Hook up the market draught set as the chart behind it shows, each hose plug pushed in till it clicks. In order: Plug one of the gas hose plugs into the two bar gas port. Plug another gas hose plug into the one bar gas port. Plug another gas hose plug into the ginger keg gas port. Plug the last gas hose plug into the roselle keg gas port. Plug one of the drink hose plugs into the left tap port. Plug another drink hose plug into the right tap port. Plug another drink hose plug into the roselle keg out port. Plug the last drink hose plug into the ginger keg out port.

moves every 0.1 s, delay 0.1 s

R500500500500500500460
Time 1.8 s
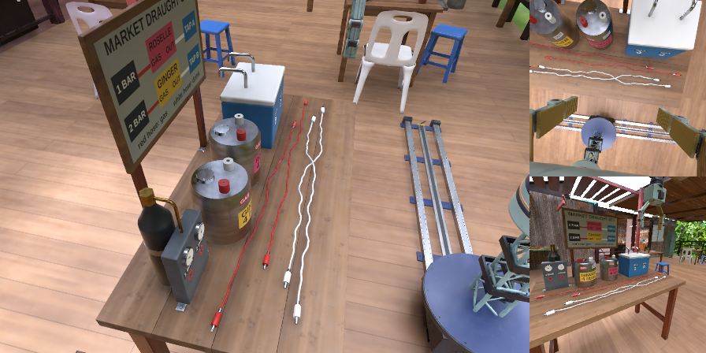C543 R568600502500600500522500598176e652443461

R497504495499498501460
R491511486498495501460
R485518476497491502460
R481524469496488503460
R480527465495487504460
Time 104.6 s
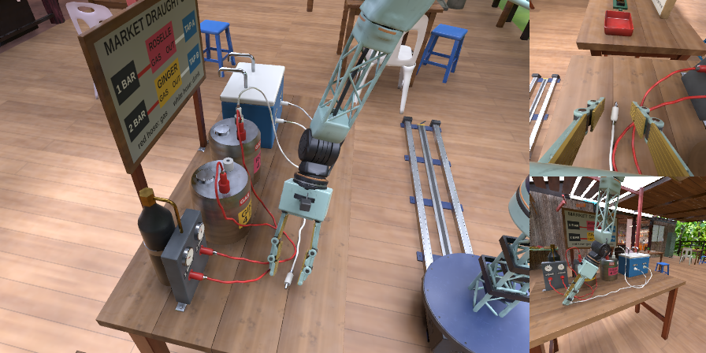C543 R521695373479582446406499535064e582518419

R505477506
R505488507
R503497505
hold
hold
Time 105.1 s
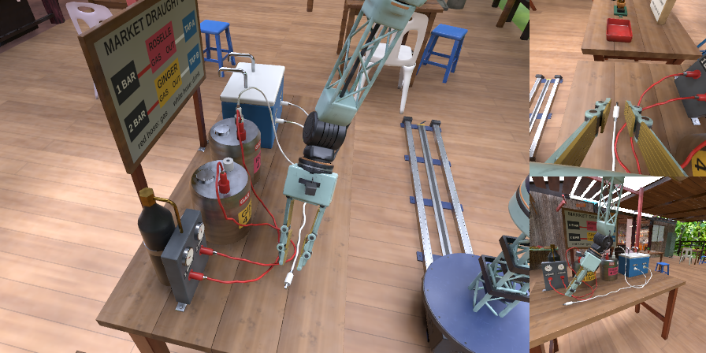C543 R523690375480582446406500535034e584512421

hold
hold
hold
R500510500500500500493
R500522500
R500530500
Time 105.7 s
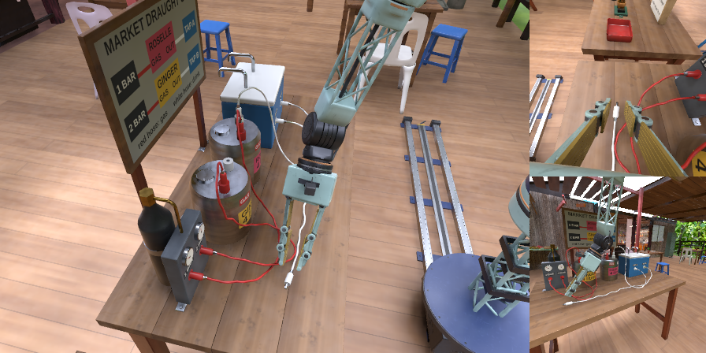C543 R523693375480582446406500534029e583516421

R500529500
R500523501
R499515501
R501508500
R500504500
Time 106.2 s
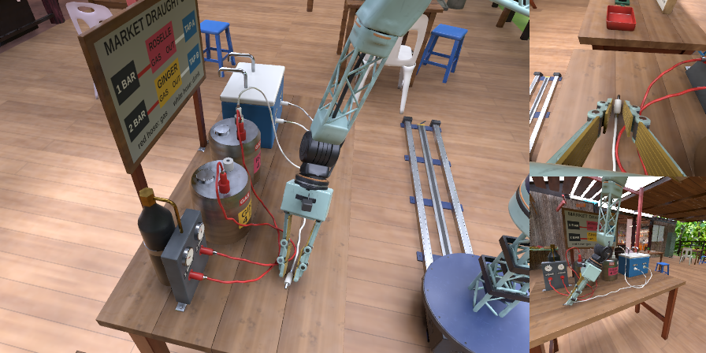C543 R523706375480582446406500534027e579526421

R500502500
hold
hold
R500500500500500500473
hold
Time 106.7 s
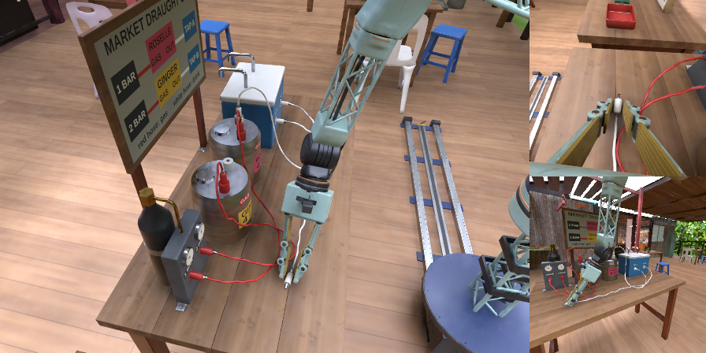C543 R523707375480582446406500535022e579526421

hold
hold
hold
hold
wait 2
R500488500
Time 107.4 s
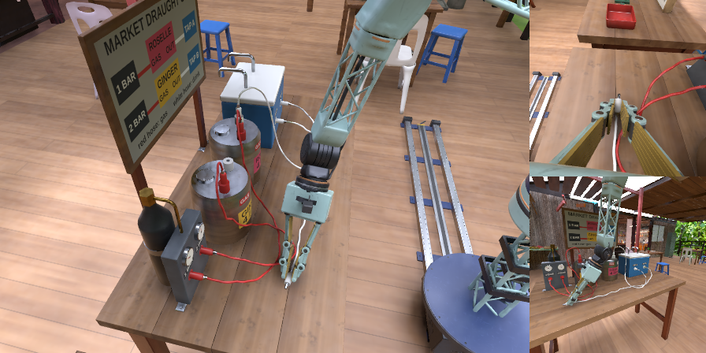C543 R523706375480582446406500534015e579526421

R500476500501500500500
R500467501504497499500
R499465501507493499500
R499464503511490499500
R498464505514489500500
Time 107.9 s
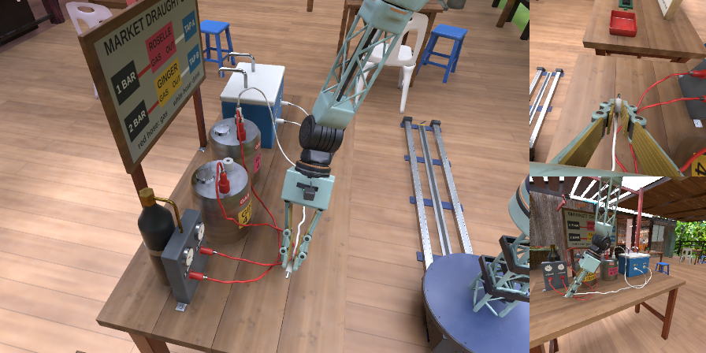C543 R522687376484587454403495524015e586509418

R495467508515489501500
R494468511515489502500
R494469513515490502500
R494469514515490502500
R493471516515490503500
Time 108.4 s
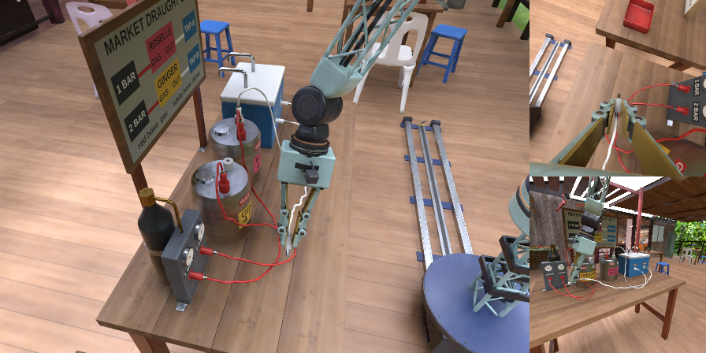C543 R520672382487595472401488505015e595492411

R491472518515491503500
R490473519516491503500
R488474521517491503500
R487476523517491504500
R484476524517491505500
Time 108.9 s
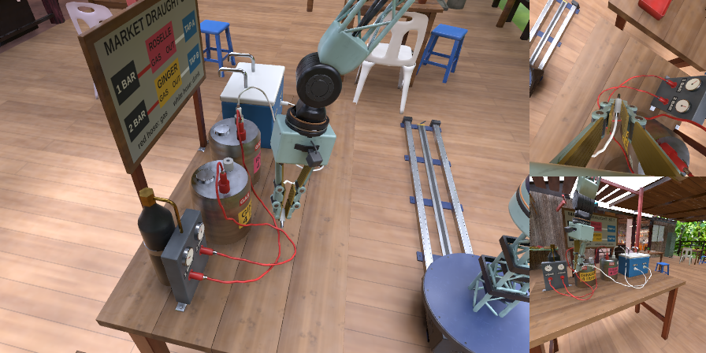C543 R514656395483598497403483481015e603482407

R483477524518491505500
R481480524518491505500
R479481524518492505500
R478482524518492506500
R477483523519492507500
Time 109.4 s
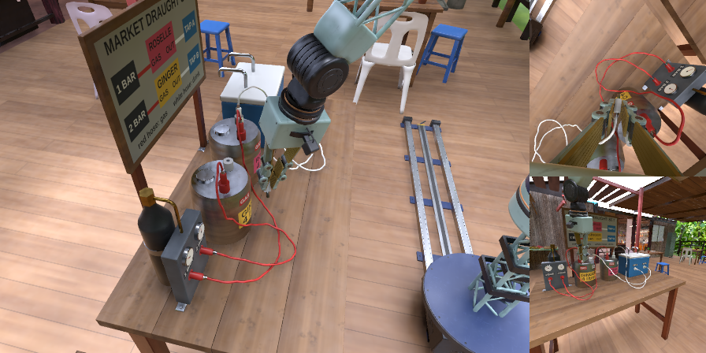C543 R503645408473594521410483460015e606479403

R477484522519492507500
R477485522518492507500
R477486522518492507500
R477487521518491508500
R477488519518491508500
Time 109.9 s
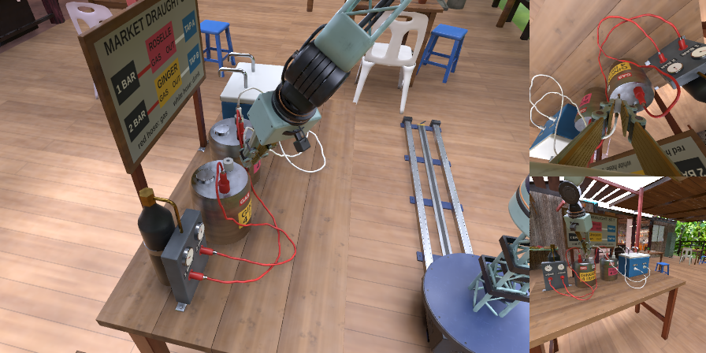C543 R491637420458581542420489441015e605481399

R478490518517491508500
R479492516517491508500
R481493513516492508500
R485495509514493507500
R489498506511494505500
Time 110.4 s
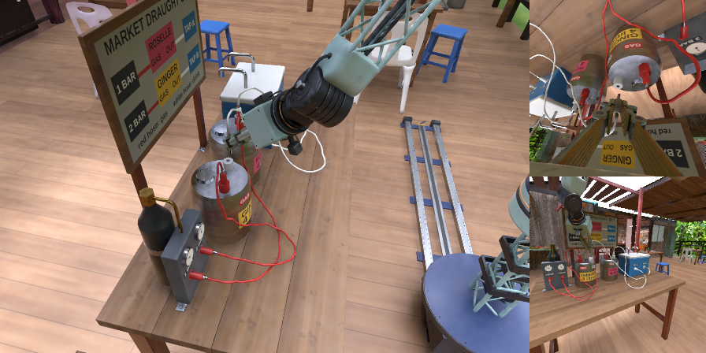C543 R482634427444564553429497429015e601487397

R493500503508496504500
R496501501505498502500
hold
hold
R502508502
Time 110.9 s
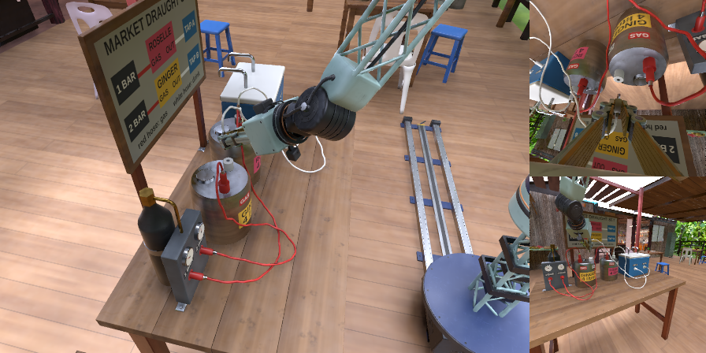C543 R480634428440558555432500426015e599490395

R503516504
R502518504500499501500
R502516502
R501512501
R500510500
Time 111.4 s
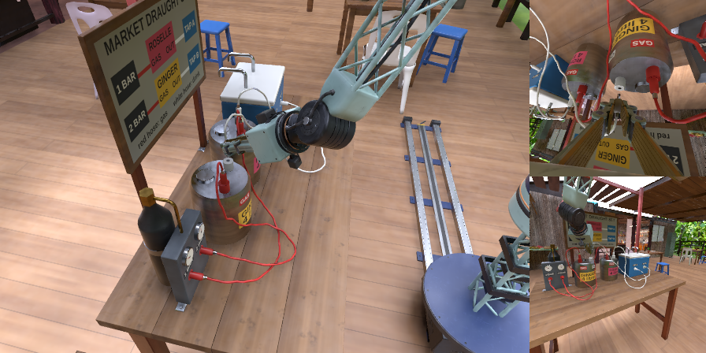C543 R481643429439558555433500426015e596495396

R500508500
R501506500
R500506500
R500506500
R500506500
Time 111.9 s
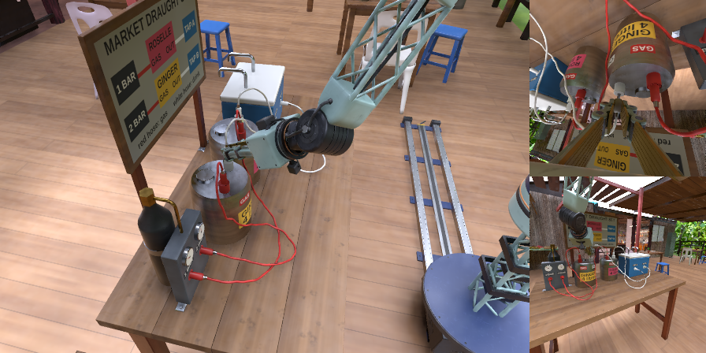C543 R481646429440558555433500426015e595498396

R500505500
R500506500
R500507500
hold
hold
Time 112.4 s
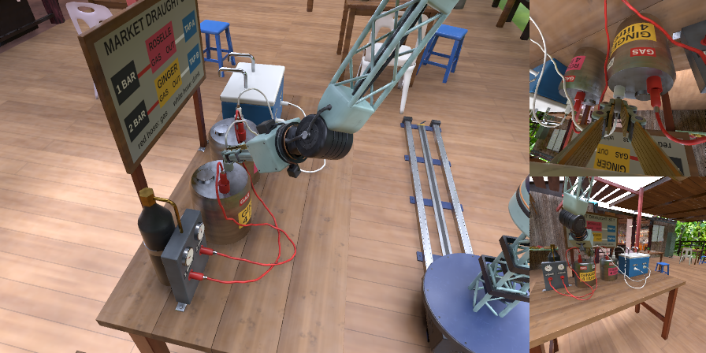C543 R481648429439557555433500426015e594499395

hold
R500505500499500498500
R500508500498500498500
R500510500498500498500
R500512500
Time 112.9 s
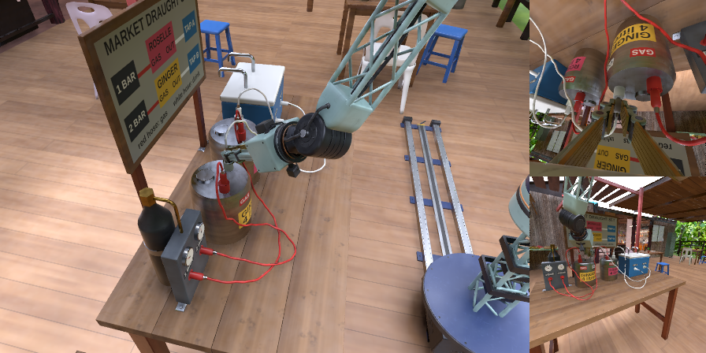C543 R481648429440558555432499426015e594499396

R500513500
R500512500
R501510500498500497500
hold
R500506500499500498500
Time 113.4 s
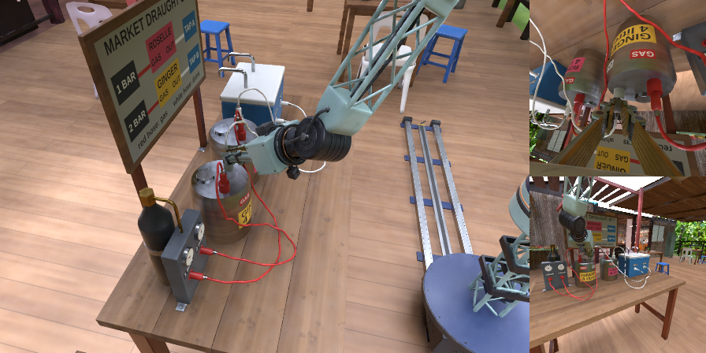C543 R481649429441559555432500427015e593500395

R500503500500499501500
R500501500
hold
hold
hold
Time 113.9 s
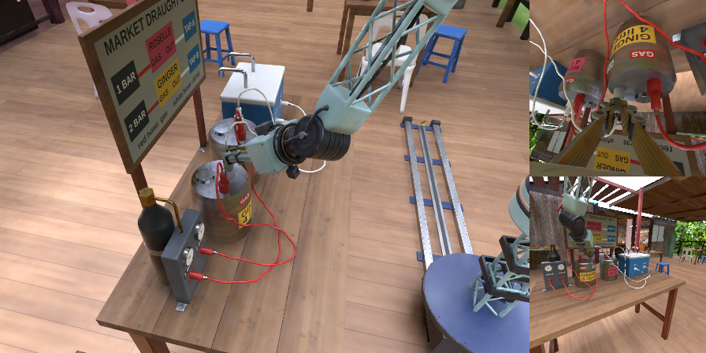C543 R481649429440558555432500426015e593500395

R500501500500500500519
hold
hold
hold
hold
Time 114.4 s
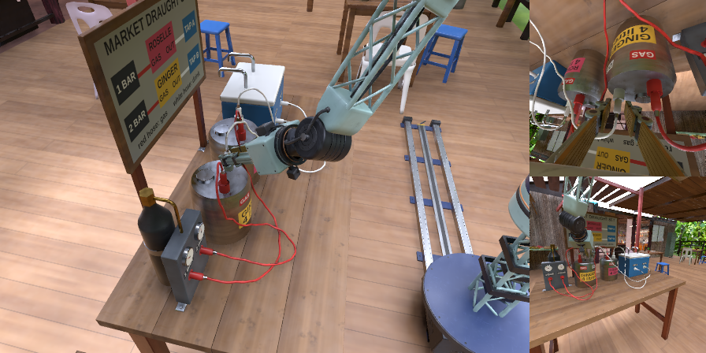C543 R481650429440558555432500426034e593500395

hold
R502496498
R507489494
R513480489500500500526
R518473486
R523469485
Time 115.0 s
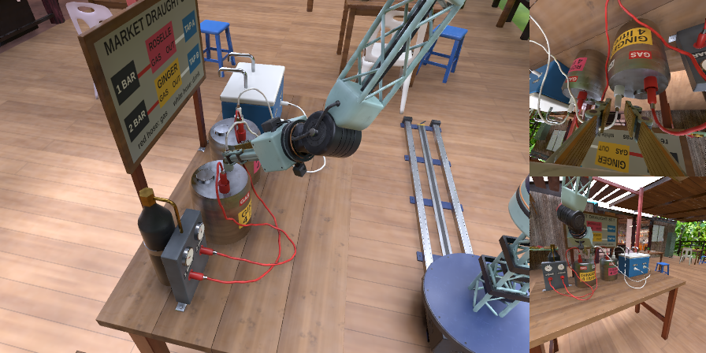C543 R488640424439558554433499426045e598492393

R527468485501501499500
R530467485
R530468483
R528469482
R525473484
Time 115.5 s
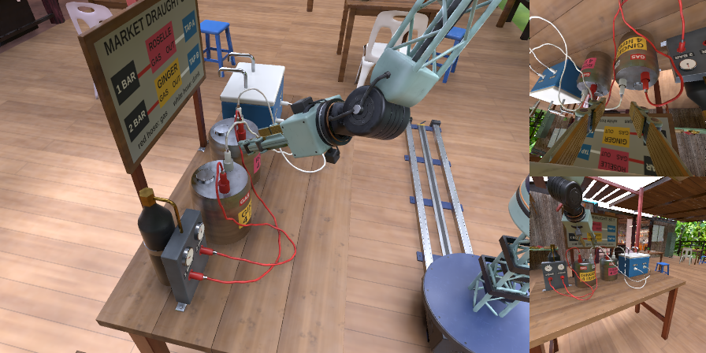C543 R502624416439557554433499426060e613475388

R520478487
R515483490500501499500
R509490493
R504496497
hold
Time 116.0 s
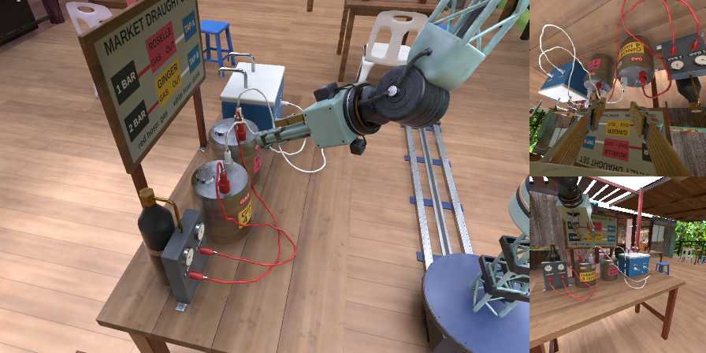C543 R509616411440558555433500426060e621467386

hold
hold
hold
R500500500
hold
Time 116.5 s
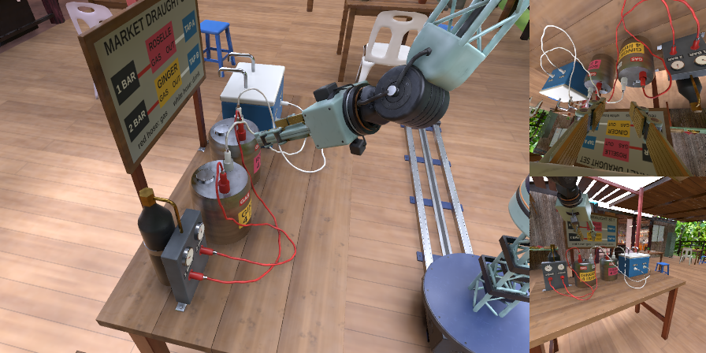C543 R509616412440558555432500426060e620468385

hold
hold
hold
hold
hold
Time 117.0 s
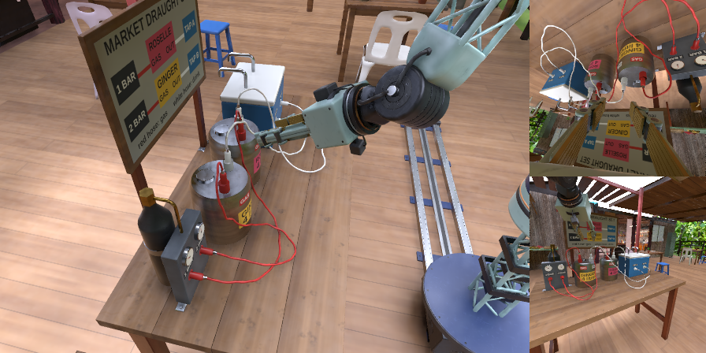C543 R509616412440558555432500426060e620467385

done
